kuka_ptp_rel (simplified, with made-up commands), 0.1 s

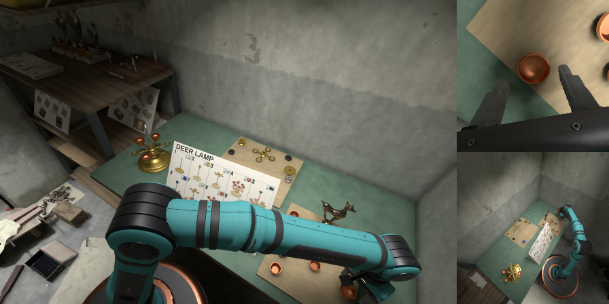R joints 77 13 95 0 71 -30, 221 -703 70, 0 0 -100, 74 68 0, 62. Camera -76 -372 805, 72 16 -67, 24 -97 2

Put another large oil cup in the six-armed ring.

PTP_REL {A1 0.04, A2 0.14, A3 0.39, A4 0.00, A5 -0.53, A6 -0.04}
